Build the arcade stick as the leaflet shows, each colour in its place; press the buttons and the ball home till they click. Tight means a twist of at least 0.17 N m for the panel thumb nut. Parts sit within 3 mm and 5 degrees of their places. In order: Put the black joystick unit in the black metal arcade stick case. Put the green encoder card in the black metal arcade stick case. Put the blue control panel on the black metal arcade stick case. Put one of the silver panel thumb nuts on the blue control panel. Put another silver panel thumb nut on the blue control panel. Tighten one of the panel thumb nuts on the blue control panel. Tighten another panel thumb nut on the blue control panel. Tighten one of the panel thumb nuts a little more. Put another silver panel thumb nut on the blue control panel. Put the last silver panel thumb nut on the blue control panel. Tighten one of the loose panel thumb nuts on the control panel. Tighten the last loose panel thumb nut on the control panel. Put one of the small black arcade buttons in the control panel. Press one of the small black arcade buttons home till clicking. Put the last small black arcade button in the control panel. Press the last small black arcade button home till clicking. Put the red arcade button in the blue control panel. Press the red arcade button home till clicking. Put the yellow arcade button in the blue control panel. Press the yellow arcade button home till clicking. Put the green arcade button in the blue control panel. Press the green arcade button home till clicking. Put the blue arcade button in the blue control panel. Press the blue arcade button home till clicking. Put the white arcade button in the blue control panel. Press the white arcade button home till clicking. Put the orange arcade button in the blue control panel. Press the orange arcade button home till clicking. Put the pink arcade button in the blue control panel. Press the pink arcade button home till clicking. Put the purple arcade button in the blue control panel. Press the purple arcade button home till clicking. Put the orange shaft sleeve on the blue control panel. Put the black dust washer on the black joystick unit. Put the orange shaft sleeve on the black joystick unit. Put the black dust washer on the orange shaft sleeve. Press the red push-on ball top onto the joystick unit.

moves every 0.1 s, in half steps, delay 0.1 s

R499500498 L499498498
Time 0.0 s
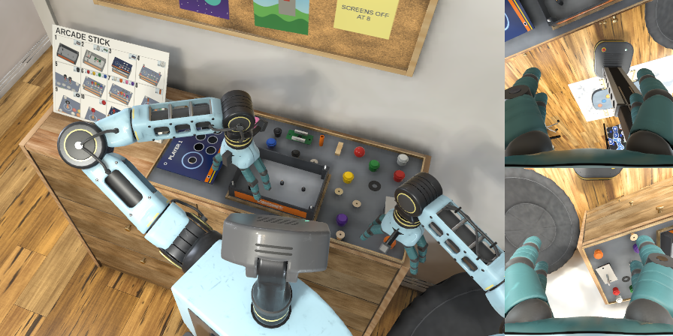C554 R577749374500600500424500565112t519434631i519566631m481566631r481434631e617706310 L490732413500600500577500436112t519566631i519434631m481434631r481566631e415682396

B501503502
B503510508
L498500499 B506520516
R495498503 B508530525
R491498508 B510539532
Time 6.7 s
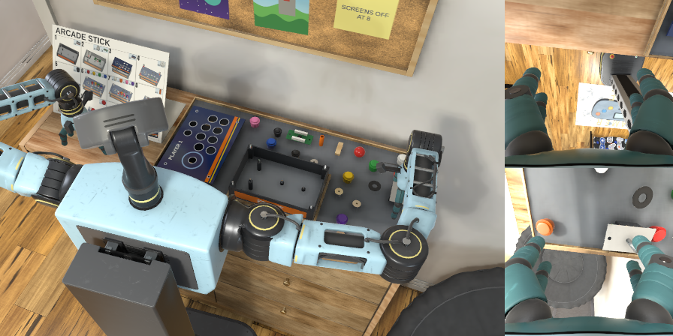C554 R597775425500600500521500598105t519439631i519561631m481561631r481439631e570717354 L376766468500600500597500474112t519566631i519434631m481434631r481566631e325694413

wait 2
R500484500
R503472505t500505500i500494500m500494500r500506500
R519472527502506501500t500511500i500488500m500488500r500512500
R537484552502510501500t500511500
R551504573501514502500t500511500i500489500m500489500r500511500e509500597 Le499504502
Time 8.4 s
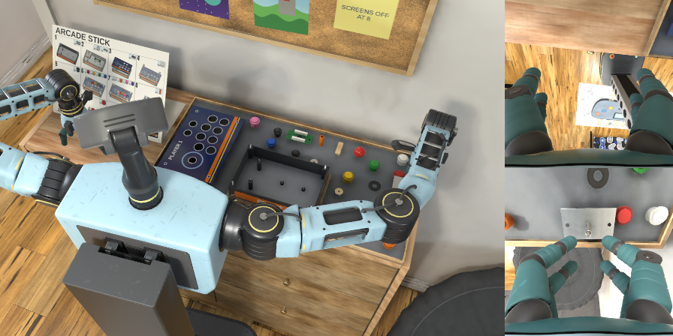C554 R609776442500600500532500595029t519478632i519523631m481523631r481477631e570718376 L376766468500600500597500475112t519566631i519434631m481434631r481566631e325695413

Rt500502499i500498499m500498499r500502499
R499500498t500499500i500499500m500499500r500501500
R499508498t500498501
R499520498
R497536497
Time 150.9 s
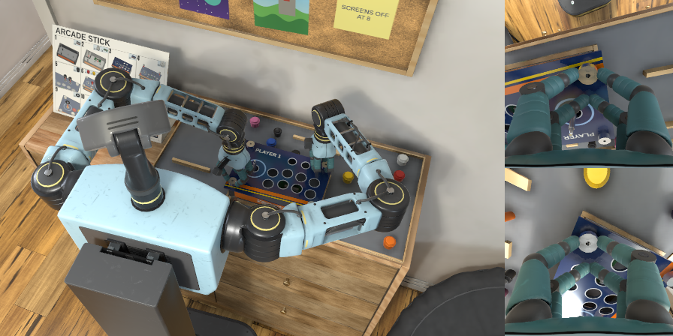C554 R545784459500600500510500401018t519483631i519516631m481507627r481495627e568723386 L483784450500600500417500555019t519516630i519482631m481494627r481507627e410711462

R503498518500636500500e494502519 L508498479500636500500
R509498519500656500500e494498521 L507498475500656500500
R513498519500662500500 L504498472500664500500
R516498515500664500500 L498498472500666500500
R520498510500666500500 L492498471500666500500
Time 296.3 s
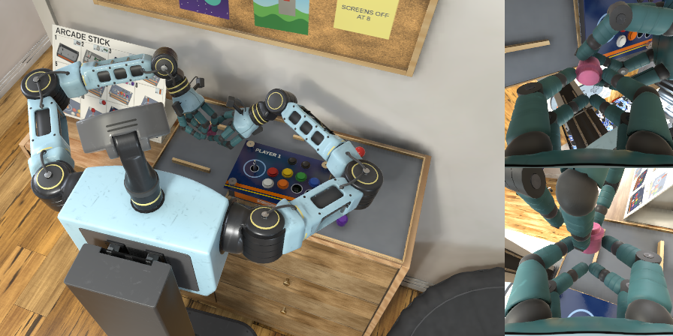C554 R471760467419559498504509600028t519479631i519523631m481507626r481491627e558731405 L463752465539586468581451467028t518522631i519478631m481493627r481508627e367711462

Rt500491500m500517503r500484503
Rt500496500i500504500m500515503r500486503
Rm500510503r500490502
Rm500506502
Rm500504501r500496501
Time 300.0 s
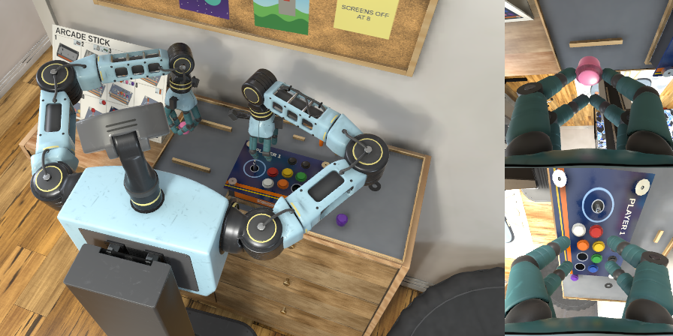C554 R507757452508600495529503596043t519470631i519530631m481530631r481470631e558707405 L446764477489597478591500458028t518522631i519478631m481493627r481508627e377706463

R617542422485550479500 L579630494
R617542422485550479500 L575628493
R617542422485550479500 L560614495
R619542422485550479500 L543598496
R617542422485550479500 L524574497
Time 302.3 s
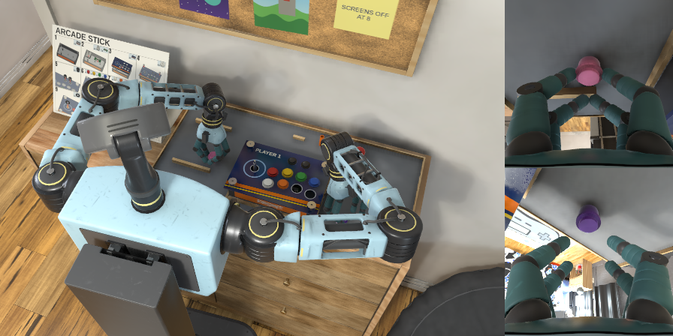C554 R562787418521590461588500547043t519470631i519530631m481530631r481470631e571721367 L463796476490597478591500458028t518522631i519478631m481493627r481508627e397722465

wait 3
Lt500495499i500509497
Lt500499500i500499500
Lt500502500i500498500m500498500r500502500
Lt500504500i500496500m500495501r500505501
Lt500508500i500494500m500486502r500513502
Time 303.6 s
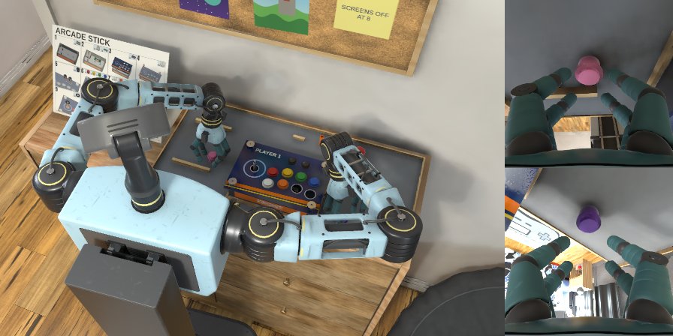C554 R562787418521590461588500547043t519470631i519530631m481530631r481470631e571721367 L462796476490597478591500458041t518529631i519471632m481475631r481525631e397722465

Lr500502500
hold
Lm500499500
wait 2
R498480499t500497500i500503500m500503500r500497500 L496480499t500502500i500498500m500497500r500503500
R496460499 L492460498
R494432500r500498500 L472438490502500499500
R484416506501498502500t500501500i500499500m500499500r500501500 L443424481507500498500
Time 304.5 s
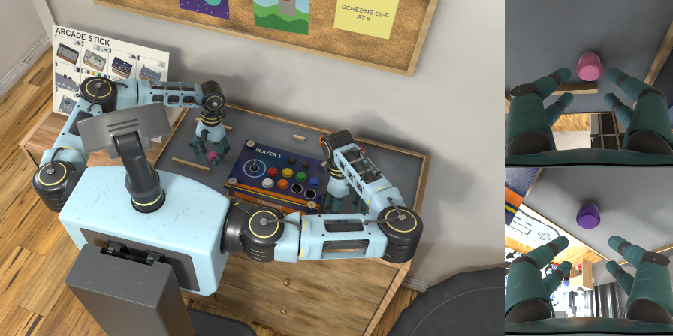C554 R562784418521590461588500547048t519468631i519532631m481532631r481468631e571721367 L462793476490597478591500458044t518530631i519470632m481470631r481530631e396721465

R458422523503496503500t500505499i500493499m500493499r500507499 L411424470510500495500
R427438541507492506500t500500501i500499500m500499500r500501500e497472551 L386430462512500493500e370444487
R400462558510488509500t500504500i500493499m500493499r500507499 L371438458514500494500e355452474
R386478569512486510500t500499501i500501501m500501501r500499501 L363444456514500494500e349462460
R379488573512486510500 L362444453514500494500e349472445
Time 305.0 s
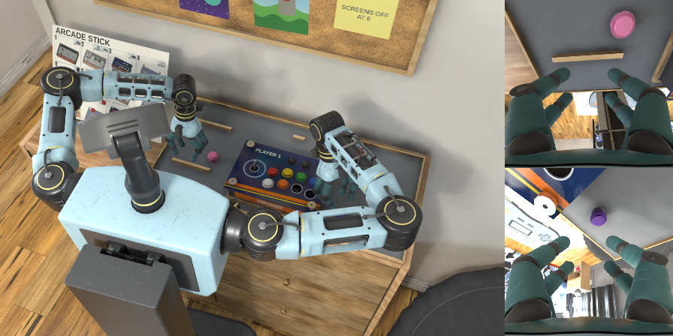C554 R551772425519592466586501551040t519471631i519527631m481528630r481473630e571718372 L444780471494599486591500459044t518530631i519470632m481470631r481530631e376712464

R376494574513486512500t500499500i500503500 L364446452514500494500
R374496573513486512500i500502500r500498500 L364446452514500494500
R372496575515486513500 L370448453514500496500
R372496575515486513500 L389456459512500495500
R372496575515486513500 L415466469
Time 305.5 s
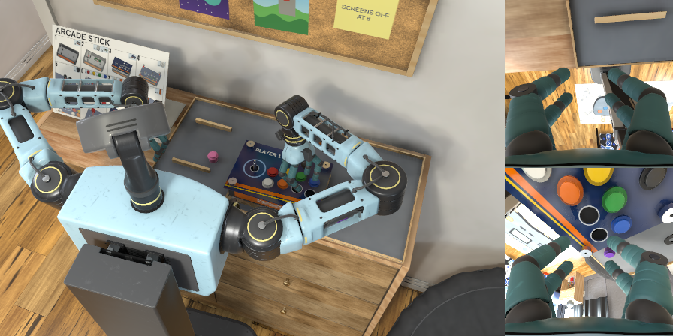C554 R528771439516595475581502559043t519470631i519530631m481529631r481470631e566714390 L419769462499600497591500459044t518530631i519470632m481470631r481530631e347708451

R374496575515486513500e445488594 L447480480504502499500
R376498576515486513500
R376498576515486513500
R376498576515484513500 L497498497499500502500
R374496575517484513500
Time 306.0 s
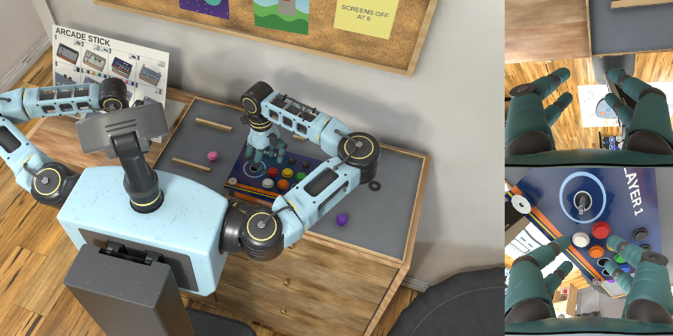C554 R504771454511598484575502566043t519470631i519530631m481529631r481470631e556712409 L410766460500600500591500458044t518530631i519470632m481470631r481530631e336711441

R374496573517484513500
R374496573517486513500e413500568
R376498574516486515500e408502565
R381512571515486513500e411508555
R393534566515486513500e417522547
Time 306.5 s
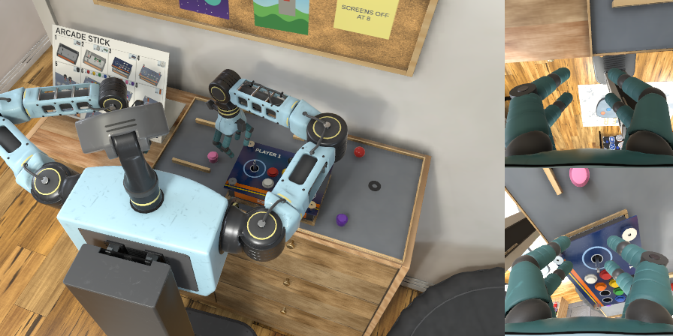C554 R480770469505600494568501573043t519470631i519530631m481529631r481470631e540712424 L410766460500600500591500458044t518530631i519470632m481470631r481530631e336711441

R422570546e438538534
R455598526e460550522
R481600509e482550511
R496584501e493542504
R501556498e495526503
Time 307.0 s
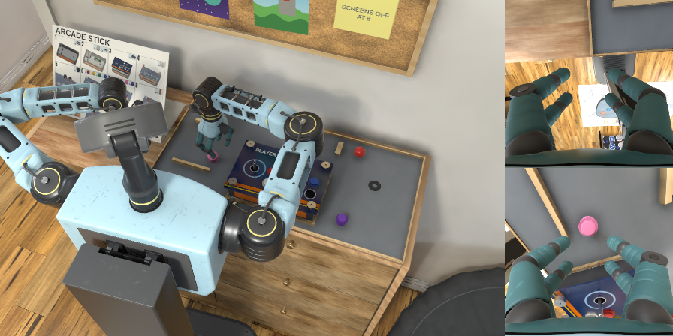C554 R467784477501600499564500577043t519470631i519530631m481529631r481470631e528718430 L410766460500600500591500458044t518530631i519470632m481470631r481530631e336711441

hold
hold
hold
hold
hold
hold
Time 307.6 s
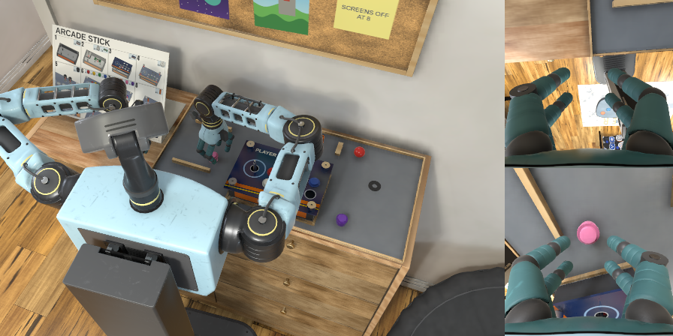C554 R467789477500600500564500577043t519470631i519530631m481529631r481470631e527721431 L410766460500600500591500458044t518530631i519470632m481470631r481530631e336711441

hold
R505500497 L506498495
hold
hold
hold
hold
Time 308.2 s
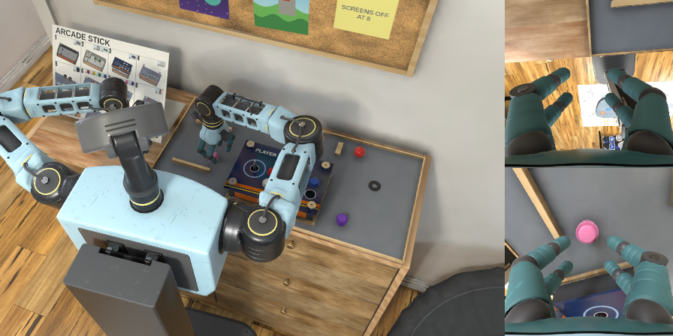C554 R468789477500600500564500577043t519470631i519530631m481529631r481470631e528721431 L411766459500600500591500458044t518530631i519470632m481470631r481530631e337711441

hold
R501516496
R502532494
R502544494
R502542494
R501528496
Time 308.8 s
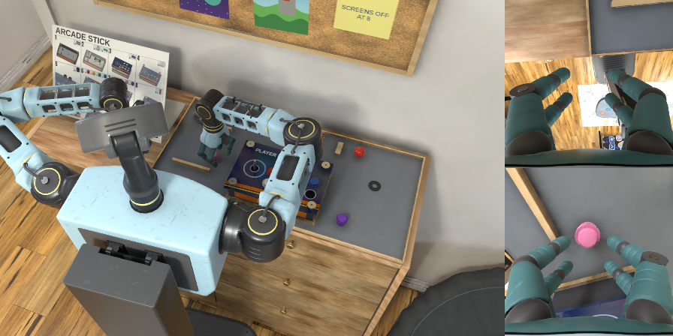C554 R468794477500600500564500577043t519470631i519530631m481529631r481470631e527723431 L411766459500600500591500458044t518530631i519470632m481470631r481530631e337711441

R501516496
hold
Rt500506500i500494500m500494500r500506500
Rt500502500i500498500m500497500r500502500
Rt500505499i500492498m500492498r500508498
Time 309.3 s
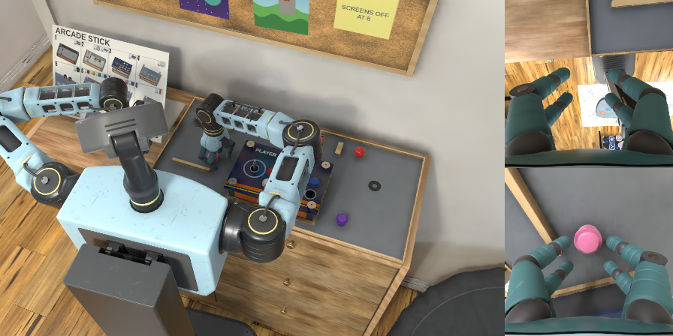C554 R468797476500600500564500577038t519473631i519528631m481527631r481472631e527725431 L411766459500600500591500458044t518530631i519470632m481470631r481530631e337711441

Rt500505500i500495500m500494500r500505500
Ri500495500
Rt500501501i500500501m500496501r500503501
Rt500498500i500501500r500504500
Rt500503499i500496499m500497499r500503499
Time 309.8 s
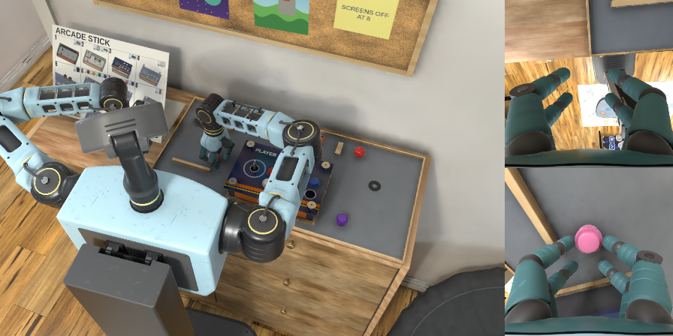C554 R468797476500600500564500577031t519476632i519524631m481520631r481478631e527725431 L411766459500600500591500458044t518530631i519470632m481470631r481530631e337711441

Rt500508498i500490497m500492497r500508498
Rt500512497i500484495m500486495r500513496
Ri500484495
Rt500511497i500483495r500508497
hold
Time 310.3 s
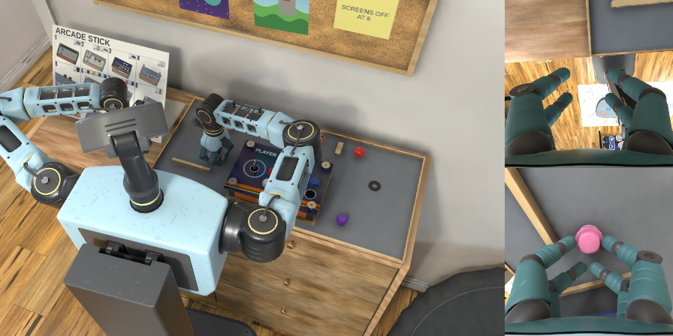C554 R468797476500600500564500577028t519478631i519523631m481507627r481491628e527725431 L411766459500600500591500458044t518530631i519470632m481470631r481530631e337711441

hold
R501480498t500510497
R501460498
R501432498
R504412495
R509398492e512452495
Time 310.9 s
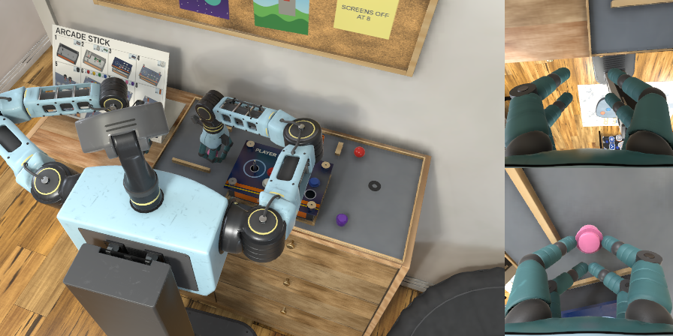C554 R468792476500600500564500577028t519478631i519523631m481506627r481492627e528723431 L411766460500600500591500458044t518530631i519470632m481470631r481530631e337711441

R519394485500502500500e522446488
R546406470500506500500
R577422450500512500500
R603438434498516499500
R618450424498518499500
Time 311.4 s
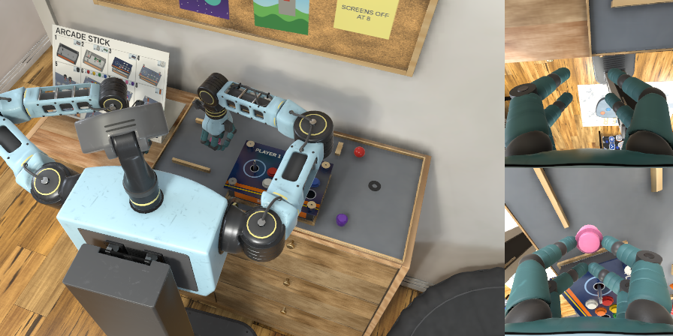C554 R473774473500600501566499575028t519479631i519523631m481506627r481492627e535714427 L410766460500600500591500458044t518530631i519470632m481470631r481530631e337711441

R624456420498520499500
R626458418498520499500e600484400
R624460418498520499500
R624462418498520499500
R625462416498520499500
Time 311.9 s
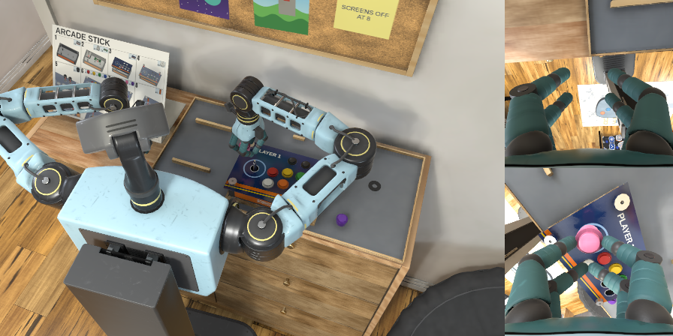C554 R496765459500600501575499566028t519479631i519523631m481506627r481492627e555711410 L411766459500600500591500458044t518530631i519470632m481470631r481530631e336711441

R627462416496520499500
R627460416496520499500
R622468419496520499500
R604504429496518499500
R583546443498514499500
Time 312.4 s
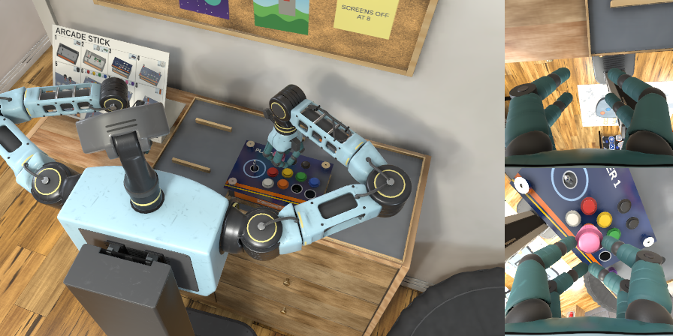C554 R519758444499600501583500556028t519479631i519523631m481506627r481492627e568712385 L411766459500600500591500458044t518530631i519470632m481470631r481530631e336711441

R554592464
R529618479
R511612491499502498500
R502590494
R499556496e499506502
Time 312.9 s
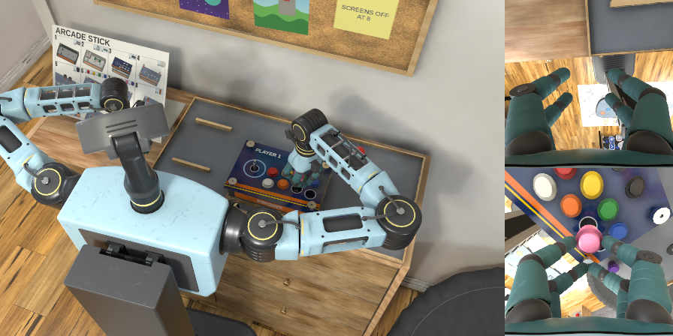C554 R531773437499600500586501551028t519479631i519523631m481506627r481492627e571718372 L411766459500600500591500458044t518530631i519470632m481470631r481530631e337711441

hold
hold
R499504498
hold
hold
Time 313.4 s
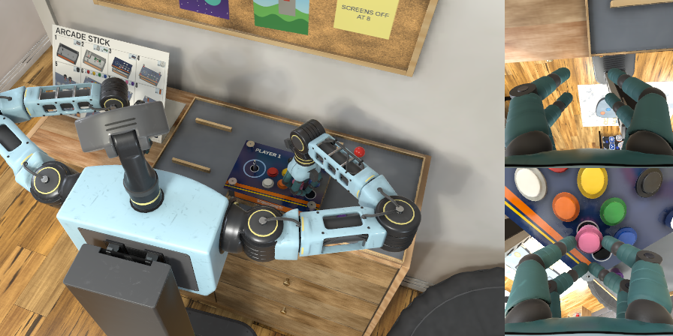C554 R531780437500600500586500551028t519479631i519523631m481506627r481492627e571719372 L411766459500600500591500458044t518530631i519470632m481470631r481530631e337710441

hold
hold
R499498498
R497498497
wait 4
R498500499
R498502499
R498506499
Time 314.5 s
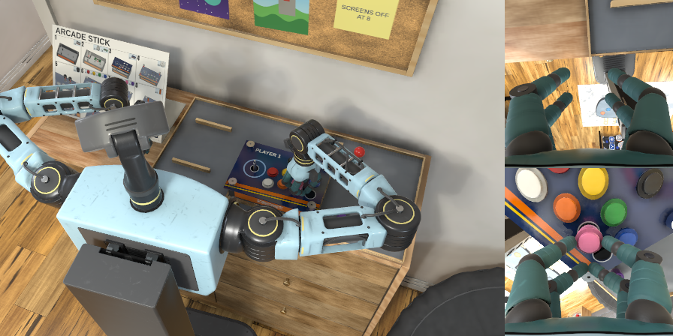C554 R530780437500600500586500551028t519479631i519523631m481506627r481492627e571719372 L411766459500600500591500458044t518530631i519470632m481470631r481530631e337710441

R499510498
R499514498
R499516498
R499516498
R499514498
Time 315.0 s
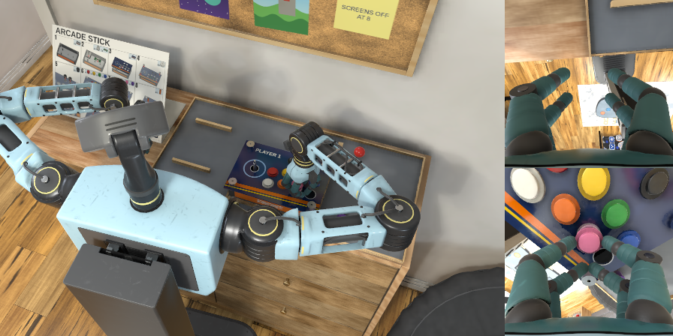C554 R530782437500600500586500551028t519479631i519523631m481506627r481492627e571720373 L411766459500600500591500458044t518530631i519470632m481470631r481530631e337710441

hold
hold
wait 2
Rt500507498i500488497r500501500
Rt500502499i500497499m500499500r500501500
Rt500499500i500501500m500501500r500499500
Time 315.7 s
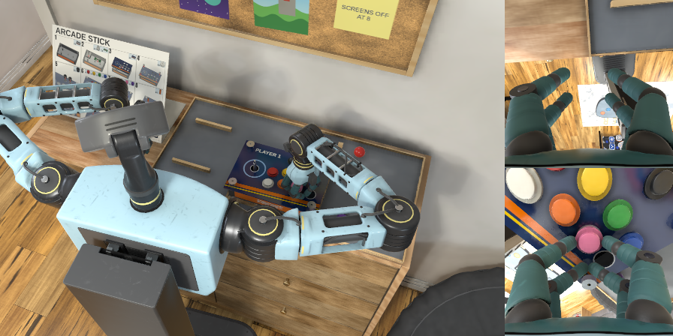C554 R530784437500600500586500551028t519478631i519523631m481506627r481492627e571720373 L411766459500600500591500458044t518530631i519470632m481470631r481530631e337710441

Rt500497500i500503500m500504500r500496500
Rt500495500i500505500m500507501r500493501
Rt500492500i500507500m500516503r500486503
Rt500496500i500504500m500516503r500486503
Rt500499500i500501500m500513503r500488503
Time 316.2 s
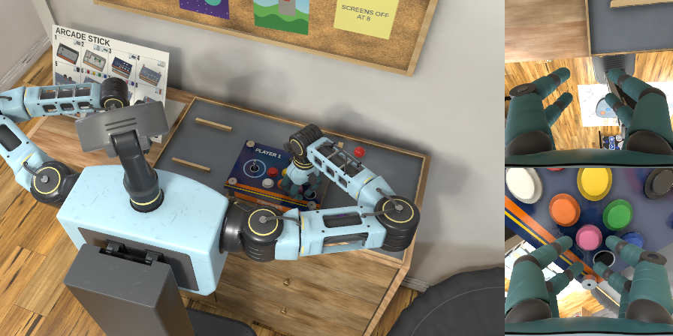C554 R530784437500600500586500551041t519471631i519529631m481516629r481483629e571720373 L411766459500600500591500458044t518530631i519470632m481470631r481530631e337710441

Ri500499500m500505502r500495502
R501490498t500504500i500493499m500496500r500504500
R501484498t500505500i500494500m500495500r500505500
R501482498t500512500i500488500m500489500r500512500
Rt500512500i500489500m500490500r500510500
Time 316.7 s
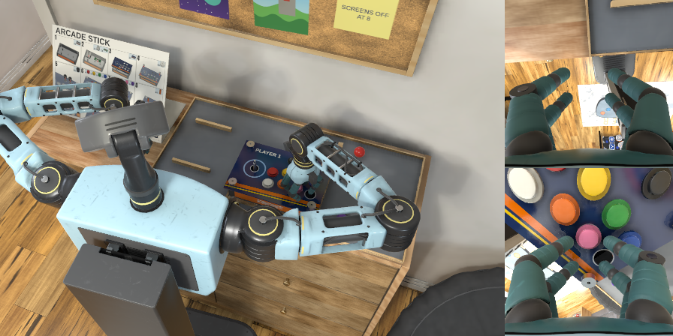C554 R530783437500600500586500551033t519475631i519524631m481520630r481479631e571720373 L411766459500600500591500458044t518530631i519470632m481470631r481530631e337710441

Rt500511500i500489500m500496500r500504500
Rt500505500i500495500m500496500r500504500
Rt500503500i500496500
Rt500503499i500496499m500495499r500506499
R499500498t500501500i500499500m500499500r500501500
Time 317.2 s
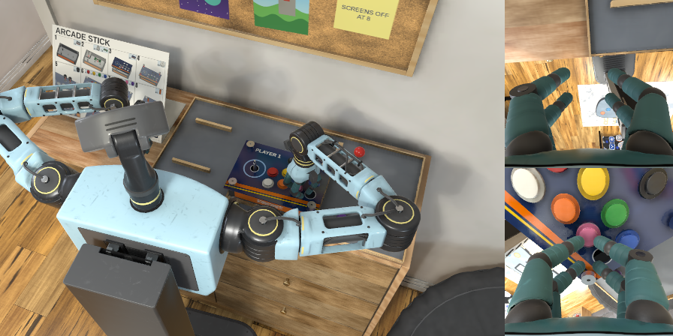C554 R530782437500600500586500551009t519488631i519513631m481512631r481488631e571720372 L411766459500600500591500458044t518530631i519470632m481470631r481530631e337710441

Rt500504499i500494498m500495498r500505498
R499504498t500504501i500496501m500497501r500504501
R499508498
R499512498t500504500i500497501m500498501r500503501
R501514498t500504500i500496500m500496500r500503500
R500516500t500504498i500494497m500494497r500506497
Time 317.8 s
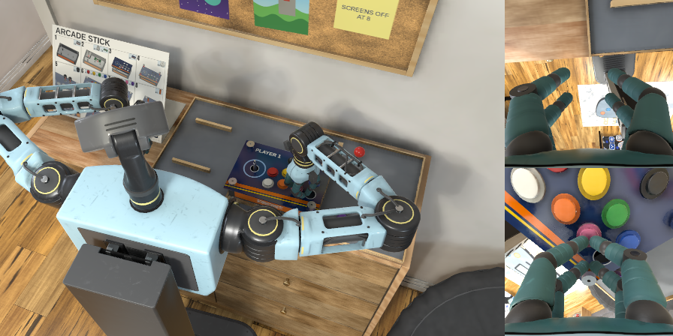C554 R530782437500600500586500551000t519493631i519509631m481508631r481493631e571720372 L411766459500600500591500458044t518530631i519470632m481470631r481530631e337710441

Rt500507497i500488495m500489495r500512495
Rt500510495i500483492m500485492r500516492
Rm500486493
R499512498
hold
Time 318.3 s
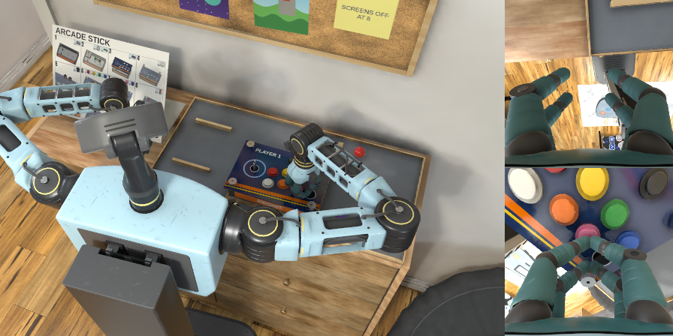C554 R530783437500600501586499550000t519496630i519507630m481506631r481495631e571720372 L411766459500600500591500458044t518530631i519470632m481470631r481530631e337710442

R499508498i500485494r500514493
R499490496t500504498i500490496m500491496r500508495
R506472493494504500500t500495500i500501499m500502499r500498499
R530452477484520497500t500479501i500518500m500519500r500480500
R557442461472540496500t500477501i500523500m500523500r500476500
R584452441460560493500t500481501i500520501m500520501
R604468429450572492500r500489500
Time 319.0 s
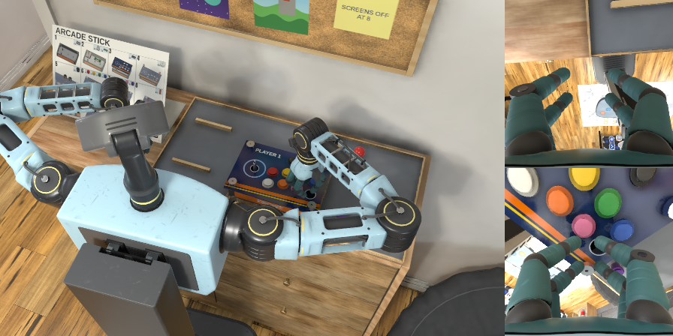C554 R534777435501600495590502544024t519479631i519519631m481519631r481481631e571719371 L411766460500600500591500458044t518530631i519470632m481470631r481530631e337710441

R616482424447578491500
R616498426447578491500
R596534436455566491500
R569570451465548492500
R541584468479528494500
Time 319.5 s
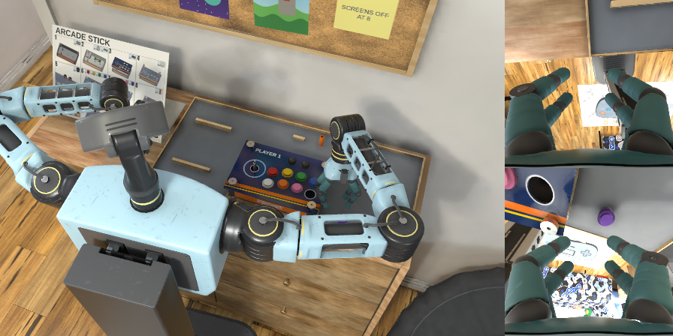C554 R554775422495593465600504496043t519470631i519530631m481530631r481471631e571719366 L411766459500600500591500458044t518530631i519470632m481470631r481530631e337710441

R520576483
R507550492
hold
hold
hold
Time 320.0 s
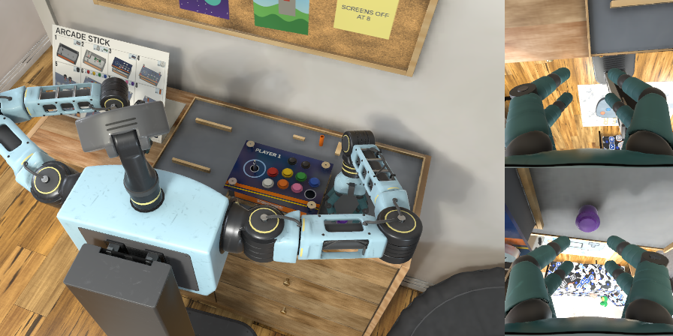C554 R559787418492590456599501484043t519470631i519530631m481530631r481471631e571722367 L411766459500600500591500458044t518530631i519470632m481470631r481530631e337710441

hold
R499502498
R498516499
R498532499
R498542499
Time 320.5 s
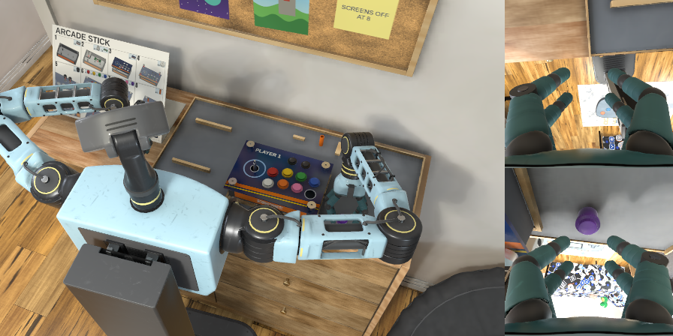C554 R559789418493590457599500484043t519470631i519530631m481530631r481471631e571722367 L411766459500600500591500458044t518530631i519470632m481470631r481530631e337710441

R500542500
R501530498
hold
hold
Rt500506500i500494500m500494500r500506500
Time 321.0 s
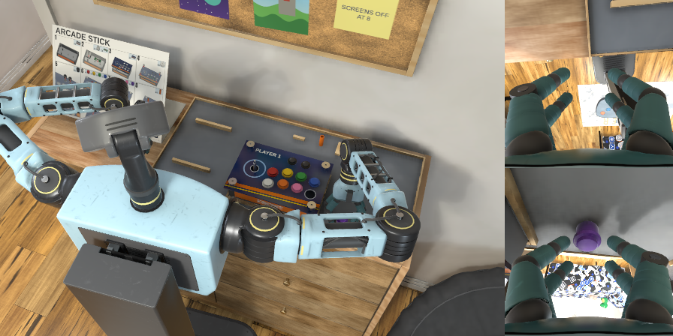C554 R559795418493590457599500484043t519470631i519530631m481530631r481471631e571723369 L411766459500600500591500458044t518530631i519470632m481470631r481530631e337710441

Rt500502500i500498500m500497500r500502500
Rt500505499i500492499m500492499r500508499
Rt500505500i500495500m500494500r500505500
hold
Rt500502500i500499500m500495500r500504500
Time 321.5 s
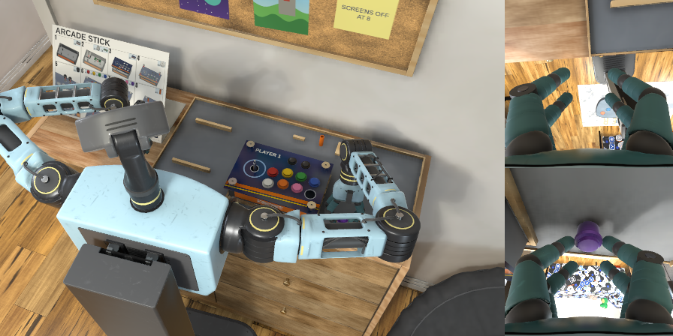C554 R559795418493590457599500484031t519476631i519524631m481522631r481477631e571723369 L411766459500600500591500458044t518530631i519470632m481470631r481530631e337710441

Rt500502499i500496499m500497499
Rt500505498i500490497m500493497r500507498
Rt500509498i500485496m500488496r500512496
Rt500509497i500485495m500489496r500511496
Rt500511497i500484495m500491497r500509497
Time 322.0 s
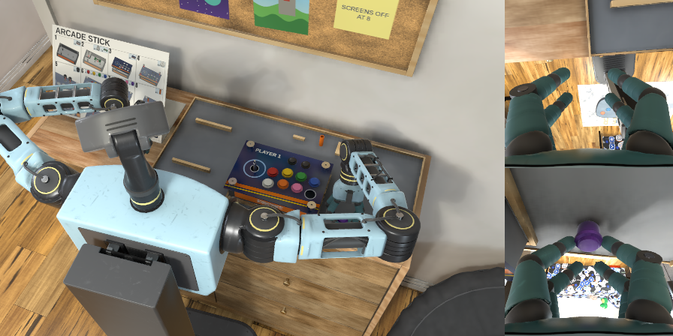C554 R559795418493590457599500484028t519477631i519522631m481513628r481487629e571723368 L411766459500600500591500458044t518530631i519470632m481470631r481530631e337710441

hold
hold
Rm500499500
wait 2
R498480499
R498460499
R496432499
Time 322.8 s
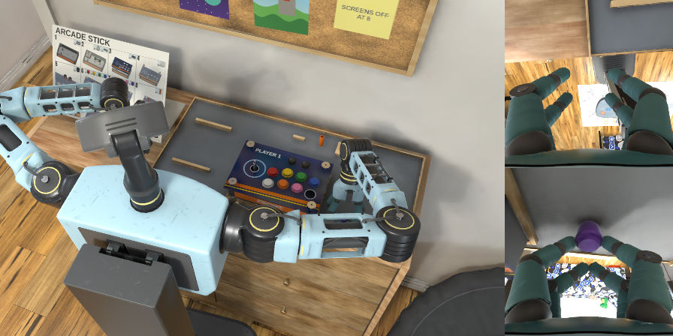C554 R559794418493590457599500484028t519478631i519522631m481507627r481492627e571723368 L411766459500600500591500458044t518530631i519470632m481470631r481530631e337710441

R491414502500498500500
R473404515500486500500
R449404533498472499500
R422414552498456499500
R404428564498446499500e489482601 Le500498500
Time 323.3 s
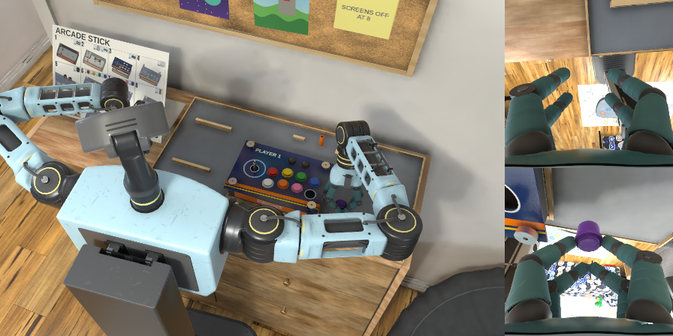C554 R555778421496590457600500492028t519478630i519522631m481507627r481492627e571721368 L411766459500600500591500458044t518530631i519470632m481470631r481530631e337710441

R399462566498442499500
R408496558498448499500
R434528539500462500500
R463544520
R486538506
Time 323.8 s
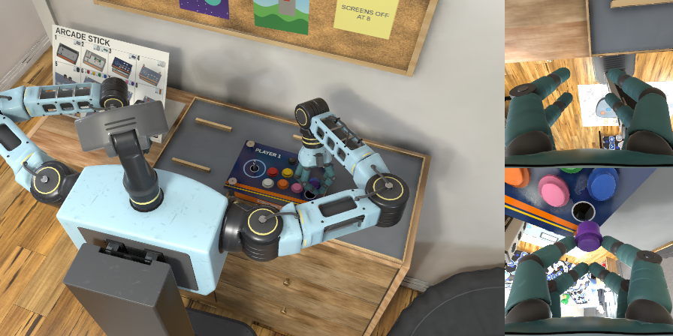C554 R539774432511590457597500524028t519478631i519522631m481507627r481492627e568719387 L411766460500600500591500458044t518530631i519470632m481470631r481530631e337710441

hold
hold
hold
hold
hold
R499500498
